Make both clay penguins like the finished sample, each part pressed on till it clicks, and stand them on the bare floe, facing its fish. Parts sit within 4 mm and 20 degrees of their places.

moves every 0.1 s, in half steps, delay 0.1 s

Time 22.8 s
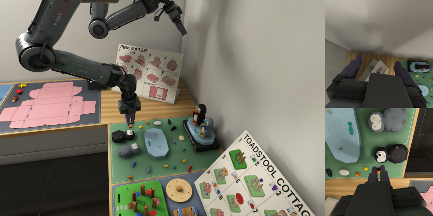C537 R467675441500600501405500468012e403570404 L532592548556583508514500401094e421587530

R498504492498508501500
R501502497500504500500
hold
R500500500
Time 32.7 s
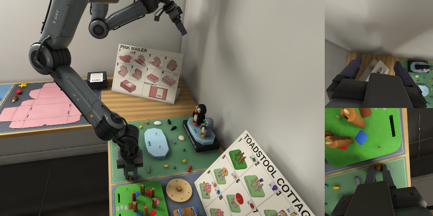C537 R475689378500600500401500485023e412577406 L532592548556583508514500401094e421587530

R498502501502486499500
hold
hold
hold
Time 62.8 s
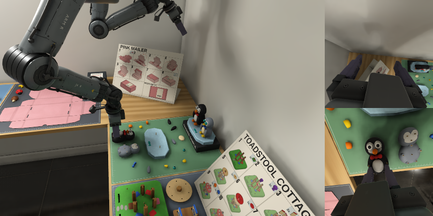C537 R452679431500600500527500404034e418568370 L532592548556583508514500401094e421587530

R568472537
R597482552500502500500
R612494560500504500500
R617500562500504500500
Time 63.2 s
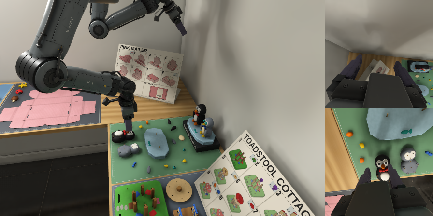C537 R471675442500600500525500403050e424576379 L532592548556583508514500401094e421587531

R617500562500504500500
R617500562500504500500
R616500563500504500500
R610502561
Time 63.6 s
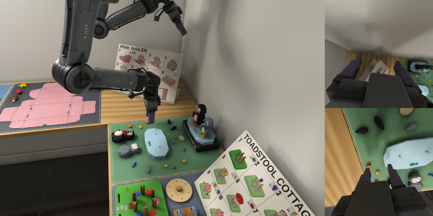C537 R497675456500600500522500402050e438586397 L532592548556583508514500401094e421587531

R600508553500502500500
R572518537
R543526522502502499500
R518524509
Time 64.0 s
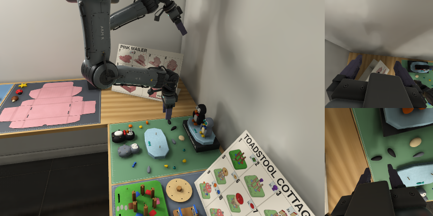C537 R513678465500600500521500402050e449589408 L532592548556583508514500401094e421587531

R505516502
hold
hold
hold
hold
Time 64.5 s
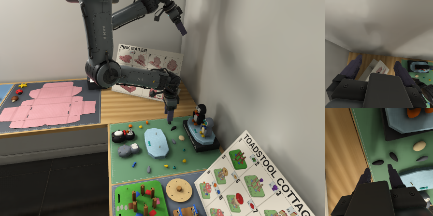C537 R515680465500600500520500402050e452589411 L532592548556583508514500401094e421587530

hold
R498524501
R499544503
R499540503
R501528502
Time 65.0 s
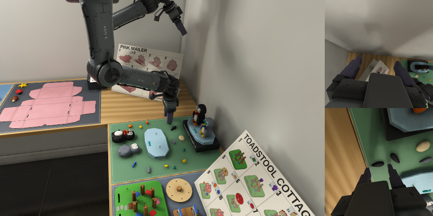C537 R514687466500600500520500402050e454589414 L532592548556583508514500401094e421587531

R500516500
R500506500
hold
hold
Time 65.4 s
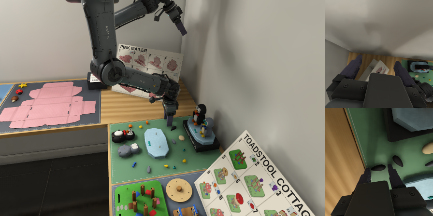C537 R514690466500600500520500402050e455589415 L532592548556583508514500401094e421587530

R500500500500500500460
R500502500500500500460
R500502500500500500460
hold
hold
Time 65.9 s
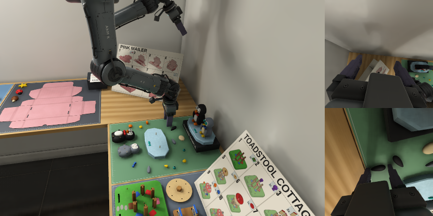C537 R514690466500600500520500402041e455589415 L532592548556583508514500401094e421587530

R500498500500500500460
hold
hold
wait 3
R500488500
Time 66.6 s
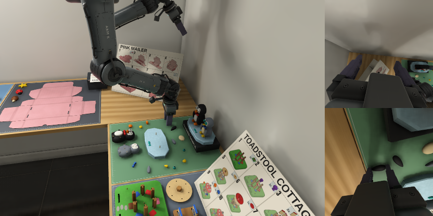C537 R514690466500600500520500402039e455589415 L532592548556583508514500401094e421587530

R499470498500498500500
R490446493500492500500
R479432483498482501500
R449444462498460501500
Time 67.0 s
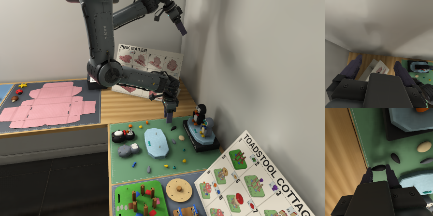C537 R513681465500600500525500403039e450589408 L532592548556583508514500401094e421587530

R421466444500436500500
R404486432500422500500
R403498431501420502500e467468392
R403502431501420502500e484460390
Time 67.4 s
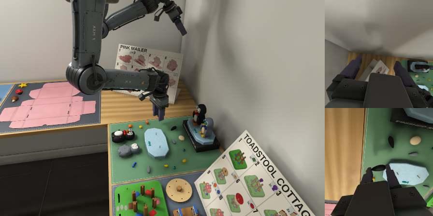C537 R496674452501600500568499426039e440583386 L532593548556583508514500401094e421587530

R404502428500420500500e498454393
R403500431500420500500e517448395
R404500432501422502500e536446402
R413502437499428503500e541450419
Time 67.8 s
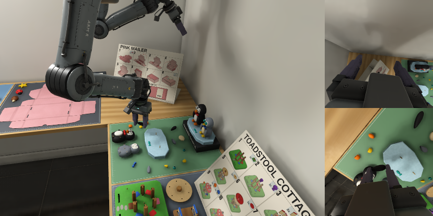C537 R477674438501600500596499472039e442575368 L532592548556583508514500401094e421587530

R424502445498438501500e536460441
R445504462500454500500
R464504475500470500500
R480506485500484500500
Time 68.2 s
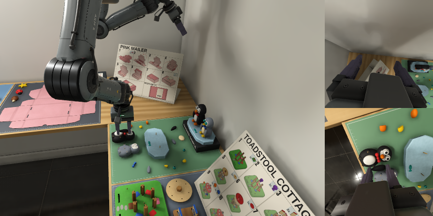C537 R460675426500600500598500521039e451565353 L532593548556583508514500401094e421587530

R490506493500492500500
hold
hold
hold
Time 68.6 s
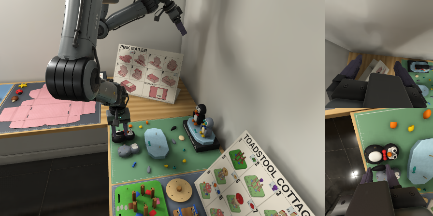C537 R458675424500600500596500527039e451565353 L532592548556583508514500401094e421587530

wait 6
R497512499
R496524497500502500500
R497522499
R498512501
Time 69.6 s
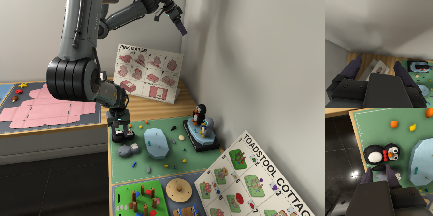C537 R457679424500600500597500526039e451567354 L532592548556583508514500401094e421587531

R500506500
R500506500
R500508500
R500508500
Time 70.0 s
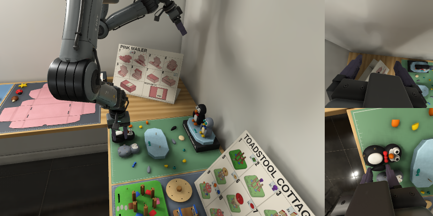C537 R457680424500600500597500526039e451567355 L532592548556583508514500401094e421587531

hold
hold
hold
R498504501
R498508501
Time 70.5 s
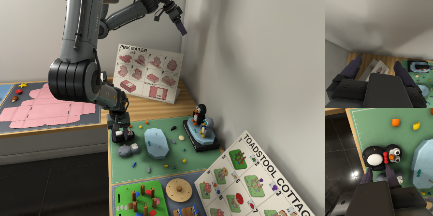C537 R457681424500600500597500526039e451568355 L532592548556583508514500401094e421587530

R498510501
R498510501
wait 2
R498506501
R498502501500500500510
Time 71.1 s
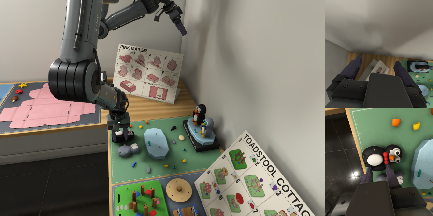C537 R457682424500600500597500526039e451568355 L532593548556583508514500401094e421587530

R498502501500500500506
hold
hold
R501498502
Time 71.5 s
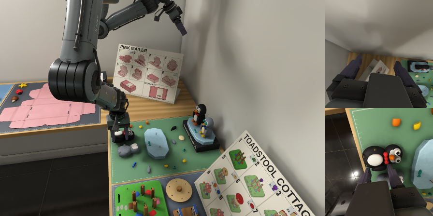C537 R457682424500600500597500526047e451568356 L532592548556583508514500401094e421587530

hold
R500498500
R500488500
R505474502500498500505
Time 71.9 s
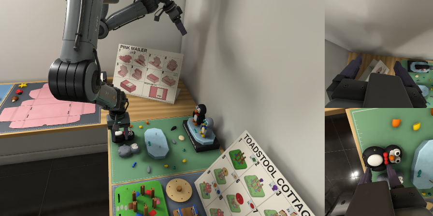C537 R457681424500600500597500526045e451567355 L532592548556583508514500401094e421587530

R535468514500492500500
R569470529500484500500
R598482544500478500500
R612496551500474500500
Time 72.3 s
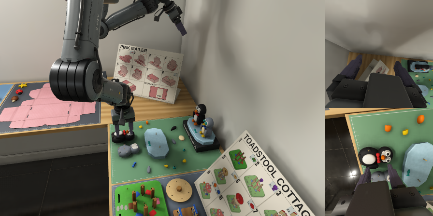C537 R467675429500600500594500535050e454569357 L532592548556583508514500401094e421587531

R619500555500474500500
R619500557498472501500
R619500555498472501500
R616500554500472500500
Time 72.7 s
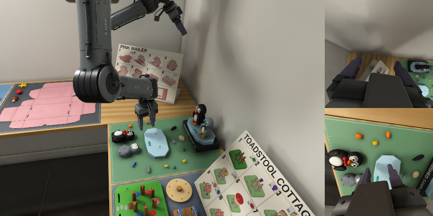C537 R493675441500600500585500553050e464580373 L532592548556583508514500401094e421587531

R611504552501474502500
R599508546501476502500
R573518534500484500500
R542526518499490498500
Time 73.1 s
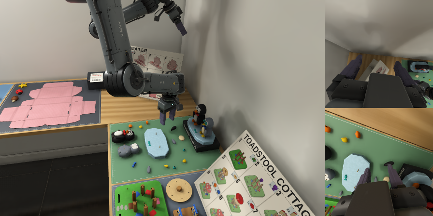C537 R517676452500600500573500568050e479583389 L532592548556583508514500401094e421587531

R516524506
R505514502
R502506499
hold
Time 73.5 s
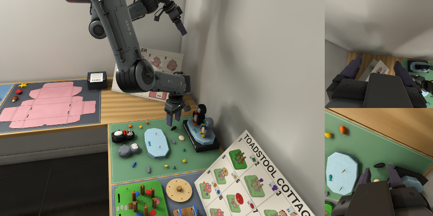C537 R520680454500600500571500570050e481583391 L532592548556583508514500401094e421587531

hold
hold
hold
R496524502
R495544503
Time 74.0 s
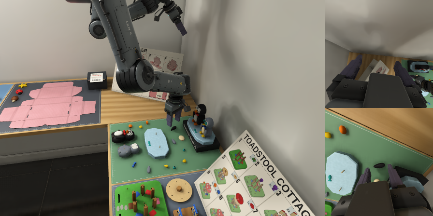C537 R520683454500600500571500570050e482583391 L532592548556583508514500401094e421587530

R496540502
R500528500
R502516499
R500506500
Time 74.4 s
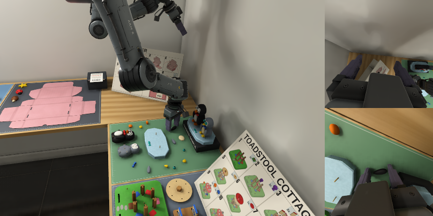C537 R520689454500600500571500570050e483583394 L532592548556583508514500401094e421587531

R500502500
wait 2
R500500500500500500460
R500500500500500500460
R500500500500500500460
hold
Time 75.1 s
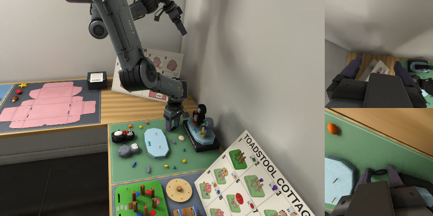C537 R520690454500600500571500570050e483583394 L532592548556583508514500401094e421587530

hold
R500500500500500500490
R500500500500500500490
R500500500500500500490
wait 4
R500486500
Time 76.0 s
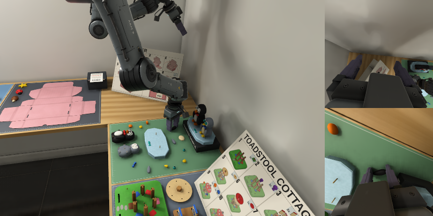C537 R520690454500600500571500570039e483583394 L532592548556583508514500401094e421587530

R497468499
R485444496501502502500
R463426493501508502500
R424444485498516501500
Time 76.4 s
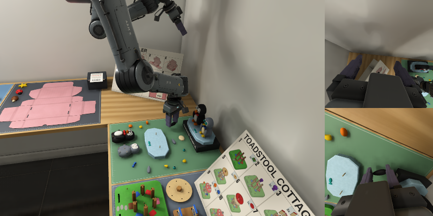C537 R516678453500600500573500568039e478583388 L532592548556583508514500401094e421587530

R386472478498524501500
R367492476500528500500
R366500474500530500500
R369500475500530500500
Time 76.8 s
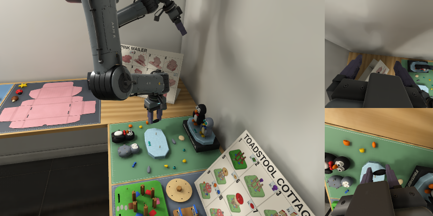C537 R489674448500600500585500552039e462580375 L532592548556583508514500401094e421587530

R369500475500530500500
R374502475500528500500
R383502477500524500500
R413502484502518499500
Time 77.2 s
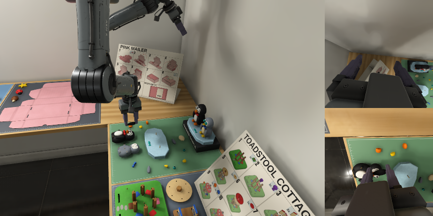C537 R462674442500600500594500533039e458575364 L532592548556583508514500401094e421587530

R444504489502514499500
R469504495500508500500
R483506497
R494504501500502500500
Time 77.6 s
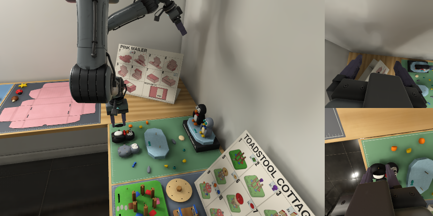C537 R453675441500600500596500527039e457574363 L532592548556583508514500401094e421587530

hold
hold
hold
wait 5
R501514497
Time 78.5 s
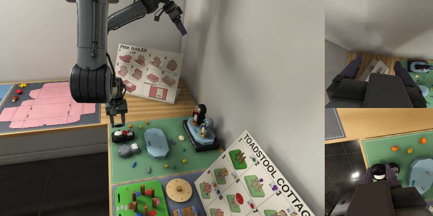C537 R453675441500600500597500526039e457574363 L532592548556583508514500401094e421587530

R502524495
R500520496
R499512498
R500508500
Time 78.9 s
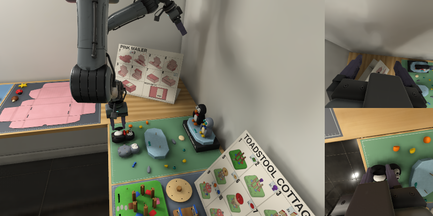C537 R453680440500600500597500526039e457575364 L532592548556583508514500401094e421587531

R500506500
R500506500
R500508500
hold
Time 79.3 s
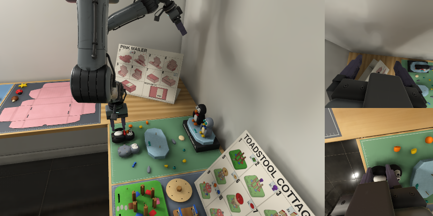C537 R453681440500600500597500526039e457575365 L532592548556583508514500401094e421587531

hold
R500506500
R500510500
R501512497
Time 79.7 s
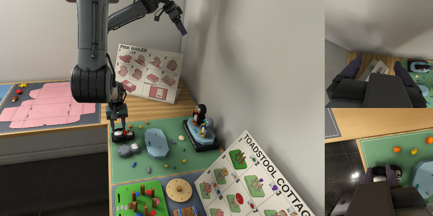C537 R453681440500600500597500526039e457575365 L532592548556583508514500401094e421587530

R501512497
hold
hold
R501508497
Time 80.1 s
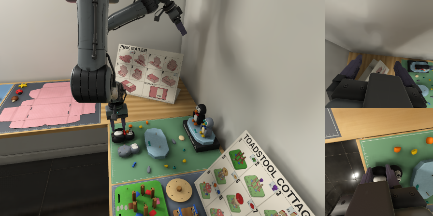C537 R453681440500600500597500526039e457575365 L532593548556583508514500401094e421587530

R501502497500500500510
R501502497500500500505
hold
hold
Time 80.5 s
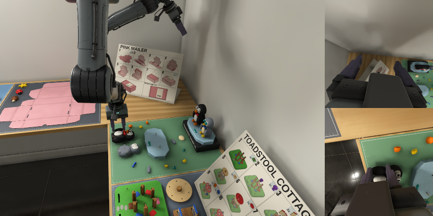C537 R453682440500600500597500526047e457575365 L532592548556583508514500401094e421587530

R500498500
R500484500
R502472504503502501500
R518462525519508502500
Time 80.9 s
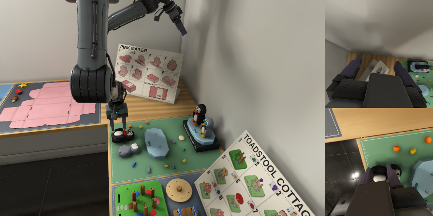C537 R453678440500600501597500525044e457574364 L532592548556583508514500401094e421587530

R537460551539514504483
R551482567553518508500
R552506573556520511500
R538522553542514509500
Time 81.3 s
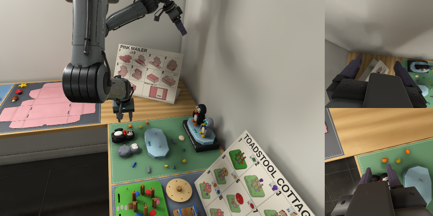C537 R463674454496593535599499512034e456572360 L532592548556583508514500401094e421587530

R519530526522506505500
R507526510509504500500
R502516504
R498508501500500500500
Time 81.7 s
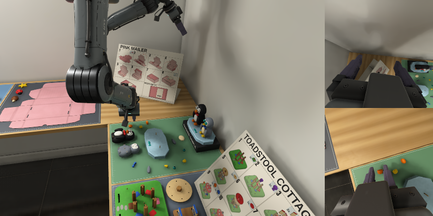C537 R465679457496589545600500509027e456574363 L532592548556583508514500401094e421587531

hold
hold
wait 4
R501520502500504500500
R500538504500508500500
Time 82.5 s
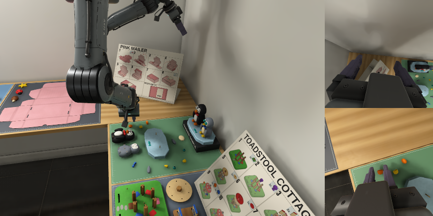C537 R465680457496589545600500509027e456575364 L532592548556583508514500401094e421587530

R497538504
R498526501500502500497
R502514499500500500496
hold
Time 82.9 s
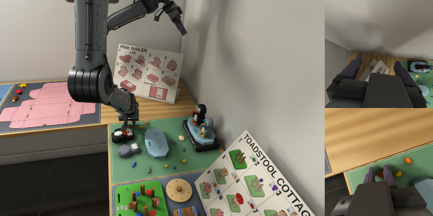C537 R465687458498589545600500505027e455577368 L532592548556583508514500401094e421587531

R500500500
R499500498500500500497
hold
R500500500500500500497
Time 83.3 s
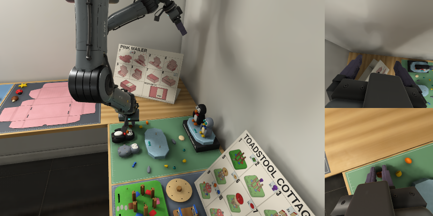C537 R465688458498589545600500505020e455577368 L532592548556583508514500401094e421587530

hold
R500500500496500500500
R501502502475500498500
R500502504451500499500
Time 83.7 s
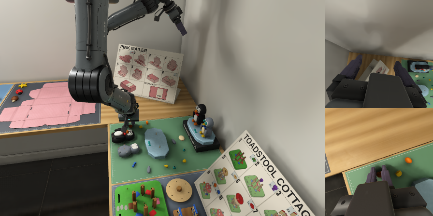C537 R465688458498591541600500505018e455578370 L532592548556583508514500401094e421587530

R500504509439500498500
R501506506441500497500
R500504504464500499500
R499502507
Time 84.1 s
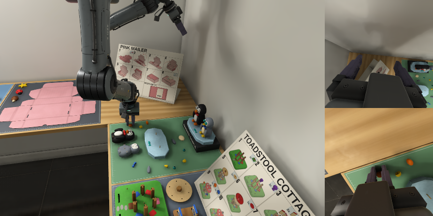C537 R465689459500600503600500506018e456584383 L532592548556583508514500401094e421587531

R498504505
R499504512
R500506513500500500500
R499506512500500500511
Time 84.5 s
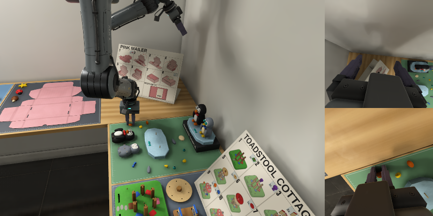C537 R465689461500600500600500505018e456585386 L532592548556583508514500401094e421587531

hold
R499500503
hold
hold
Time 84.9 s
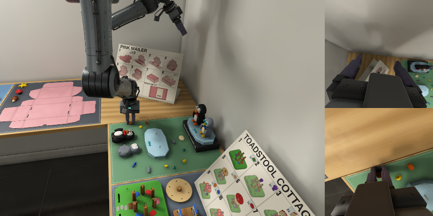C537 R465690462500600500600500505021e456585387 L532592548556583508514500401094e421587530

hold
R500500500500504500500
R499500494500518500500
R499498487500534500500
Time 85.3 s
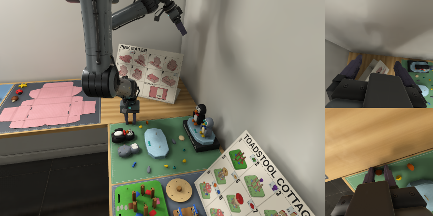C537 R465690462500600500600500502030e455585386 L532592548556583508514500401094e421587530

R497498484500540500500
R496498486500538500500
R498498492500526500500
R500500496499514498500
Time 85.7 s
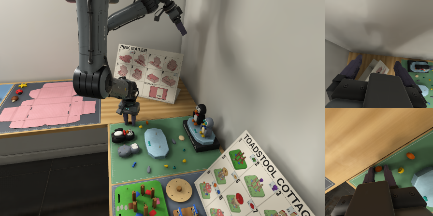C537 R464689459500600500597500477030e450585385 L532592548556583508514500401094e421587530

hold
R499500498500502500500
hold
hold
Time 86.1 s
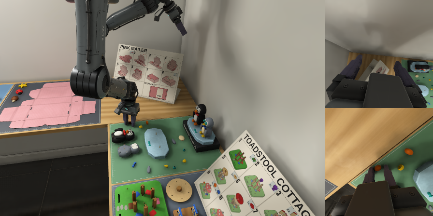C537 R464689459500600500596500470030e449584385 L532592548556583508514500401094e421587530

hold
R500500500500486500500
R502500499500474500500
R502500499500476500500
